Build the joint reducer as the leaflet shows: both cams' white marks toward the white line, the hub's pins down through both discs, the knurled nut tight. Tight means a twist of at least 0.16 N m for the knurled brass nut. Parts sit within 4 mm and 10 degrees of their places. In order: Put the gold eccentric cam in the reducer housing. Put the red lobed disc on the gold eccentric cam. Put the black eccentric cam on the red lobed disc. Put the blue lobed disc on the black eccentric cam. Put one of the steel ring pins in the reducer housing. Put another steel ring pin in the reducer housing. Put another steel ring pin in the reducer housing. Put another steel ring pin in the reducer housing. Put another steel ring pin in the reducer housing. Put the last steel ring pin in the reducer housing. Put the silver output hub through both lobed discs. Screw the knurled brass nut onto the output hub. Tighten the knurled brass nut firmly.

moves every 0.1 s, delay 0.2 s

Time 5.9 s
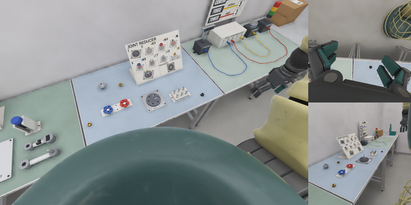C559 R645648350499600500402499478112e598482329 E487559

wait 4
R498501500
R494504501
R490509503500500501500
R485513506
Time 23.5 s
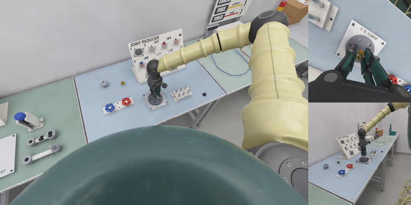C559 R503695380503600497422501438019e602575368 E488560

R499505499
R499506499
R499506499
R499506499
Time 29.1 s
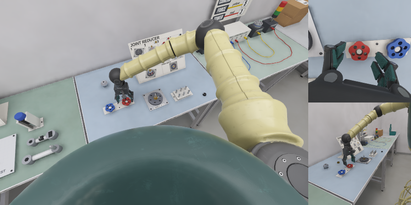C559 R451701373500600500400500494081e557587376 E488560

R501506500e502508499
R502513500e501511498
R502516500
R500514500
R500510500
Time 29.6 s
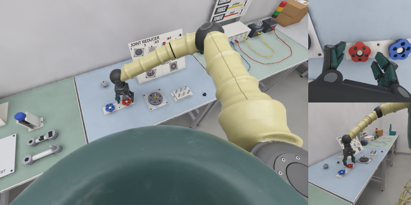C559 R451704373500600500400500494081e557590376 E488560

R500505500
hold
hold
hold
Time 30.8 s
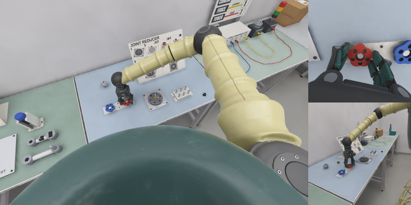C559 R452708373500600500400500494062e556592375 E488560

R535465505500506500500e541478499
R544471506499507500500
R549479506499507500500
R551484507500508499500
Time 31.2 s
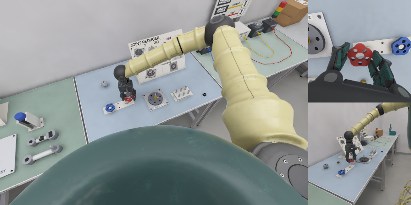C559 R460694374500600501400500499062e567582376 E488559

R553491507500508499500e550491488
R554495507499508499500e552495485
R552500507499507500500e548496484
R547504507500506500500e541497484
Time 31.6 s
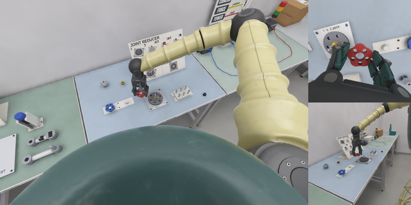C559 R482687377500600501401500510062e589576372 E488559

R535510504500504499500e529504488
R519516502500502499500e512507494
R507522501e499510500
R501524501e494512502
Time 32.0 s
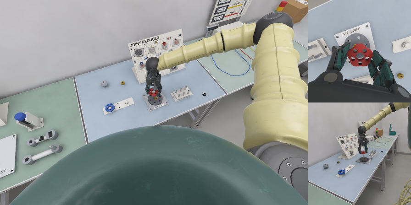C559 R501689380499600500402499519062e607576366 E488559

R499524499e495515501
R499519499
R500513499
R500507500
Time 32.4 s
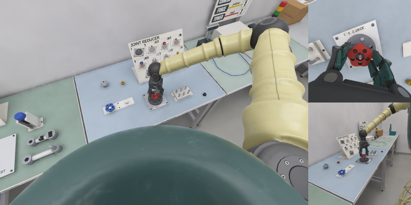C559 R503699380500600500402500520062e606581366 E488560

R500503500
hold
hold
hold
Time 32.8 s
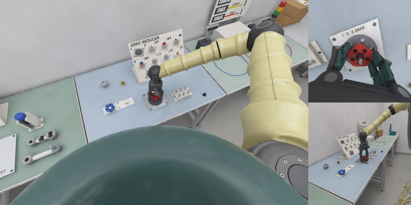C559 R503703380500600500402500520062e605583366 E488560

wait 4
R500501500
R500502501
R500504501
R500505500
R500504499
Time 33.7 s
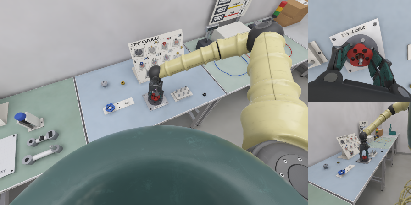C559 R503704380500600500402500520062e605584366 E488560

R500502499
hold
R500500501
hold
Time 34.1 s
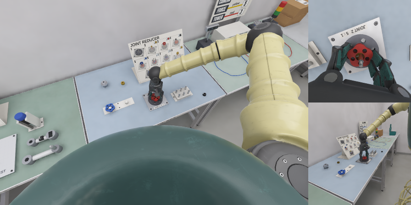C559 R503705380500600500402500520062e604584366 E488560

R498500500
R498500499
R500500499
hold
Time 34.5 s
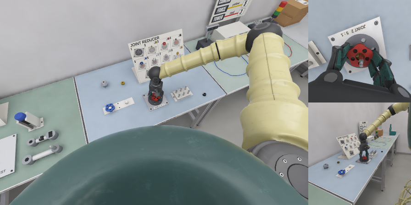C559 R503706380500600500402500520062e604584366 E488560

R500500501
R499500501
R499500499
R499500498
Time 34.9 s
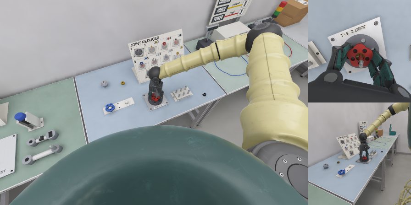C559 R503706380500600500402500520062e604584366 E488560

R500502499
R500504500
R500505500
R500503500
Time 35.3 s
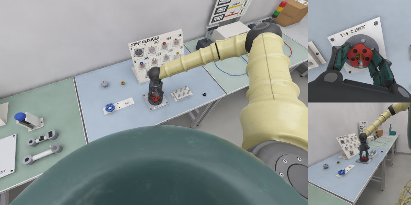C559 R503706380500600500402500520062e604585366 E488560

hold
hold
R500500500500500500514
hold
hold
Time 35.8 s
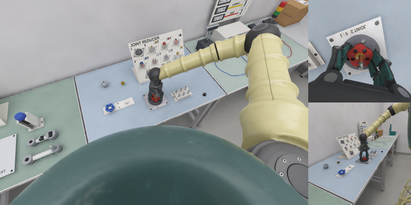C559 R503707380500600500402500520062e604585366 E488560

R499500500
R499495500
R499485500
R500475500e508487498
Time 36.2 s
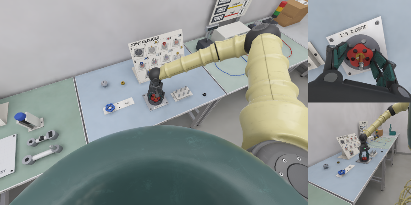C559 R503708380500600500402500520076e604585366 E488560

R500468499e509486497
R502469500
R507475501500499500500
R518484502500497500500
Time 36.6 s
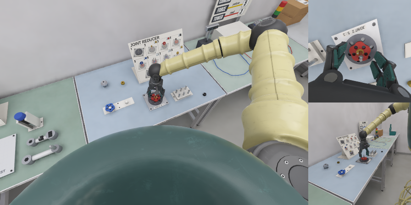C559 R503698380500600500402500520076e607580366 E488560

R534490503499495500500
R547494505499494500500
R553496506500492500500e543495474
R554498505500491500500e542496472
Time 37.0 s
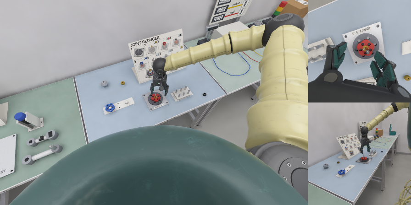C559 R512690381500600500401500516076e616574362 E488560

R555499505500490499500e542496470
R554499506500490499500
R554500506500489500500
R554502506500489500500
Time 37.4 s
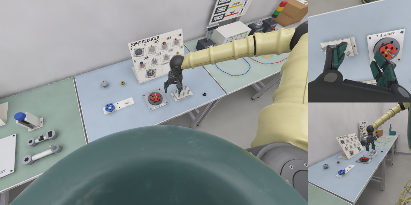C559 R534689384499600500400499502076e634572349 E488560

R554502506500489499500e532501468
R554504506499490499500
R554504506500490500500
R554506506500490500500
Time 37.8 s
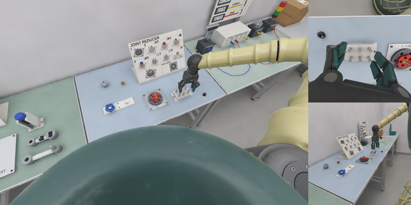C559 R558689386499600500401500486076e649571336 E488560

R554508505500491499500
R549511505500493499500
R541515504500494499500e514507482
R528518503500496499500
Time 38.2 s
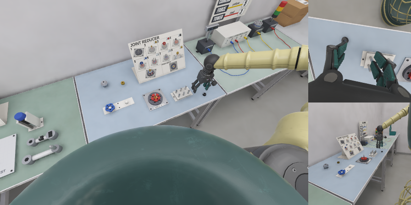C559 R582692389499600500404499471076e660571323 E488560

R513520501
R502516501
R498509500
R499503499501500500500
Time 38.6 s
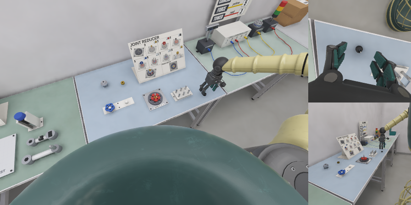C559 R595699390500600499406500466076e662574318 E488560

hold
hold
hold
hold
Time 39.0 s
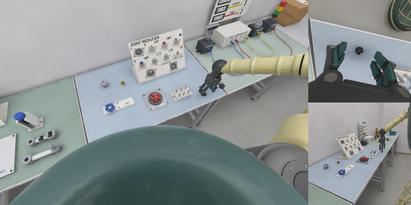C559 R595702390500600500406500466076e662574319 E488560

hold
hold
R499499500
hold
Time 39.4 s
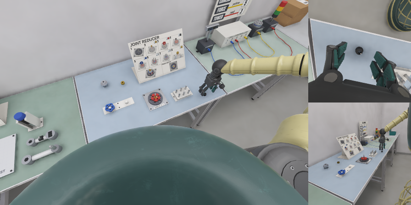C559 R595702390500600500406500466076e662574319 E488560

hold
R499500499
hold
R499500499500500500465
R499502500
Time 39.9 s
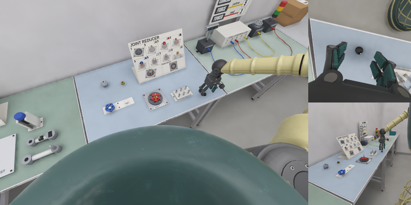C559 R594702390500600500406500466076e662574319 E488560

R500505500
R500506501
R500506501
R499506501
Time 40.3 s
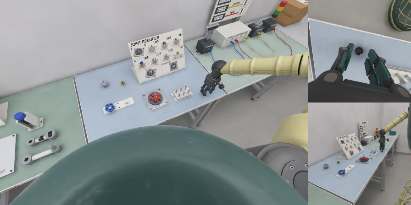C559 R595704390500600500406500466041e662575320 E488560

R499507500
R499509499
R500510499
R500508500
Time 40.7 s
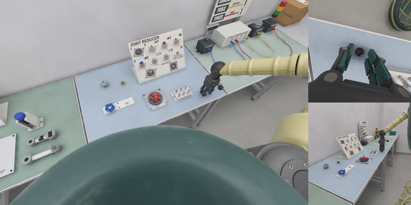C559 R594707391500600500406500466041e660575322 E488560

R500504500
hold
hold
hold
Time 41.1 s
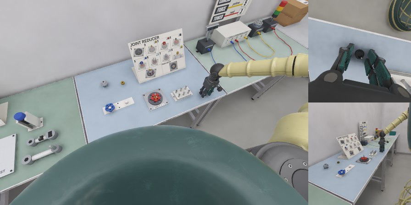C559 R595710391500600500406500466041e659576323 E488560

R499500500500500500470
hold
hold
hold
hold
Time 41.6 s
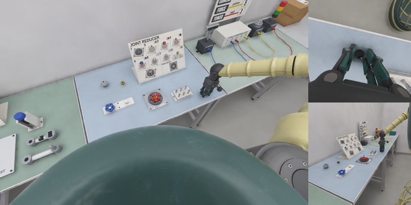C559 R594710391500600500406500466020e659576323 E488560

hold
R499493500500501500500
R498481500500504500500
R490469498500511500500
R477462496500521500500
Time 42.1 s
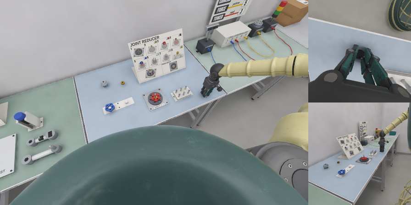C559 R594709391500600500406500466019e659576323 E488560

R465463496499529499500e498492504
R458469496499533499500e493496511
R454476495499535500500e488495517
R453480495500535500500e485494521
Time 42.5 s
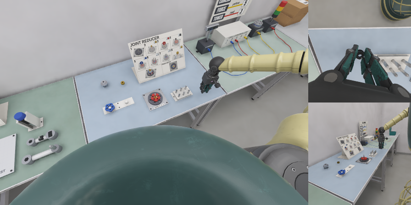C559 R586695390500600501400500494019e661572321 E488560

R454483495500536500500e484496521
R455487494500536500500
R455489494500536500500
R456490495500537500500
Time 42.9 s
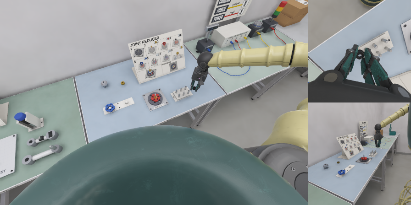C559 R567686388500600500411500545019e655571329 E488559

R455492495500537500500
R455493495500536500500e476502524
R454494494500536500500e474506524
R454496494500536500500
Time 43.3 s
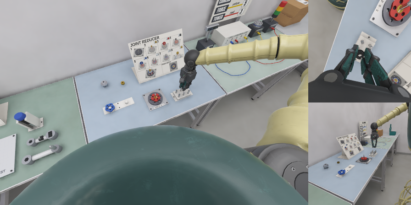C559 R548682385500600500447500585019e645570340 E488560

R453497494501536500500
R451498494501536500500
R449500494501534500500
R447503494500532500500
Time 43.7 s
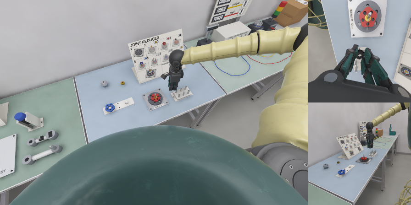C559 R528680383500600500498500600019e631572351 E488560

R453506495500526501500e464512520
R466509495500518501500e474514513
R482514497501510501500e485513507
R494518499
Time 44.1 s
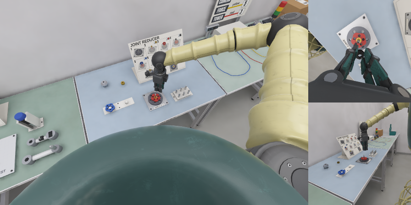C559 R507681380501600499543500590019e614575362 E488560

R499517499
R500510500500500500500
R500504500
hold
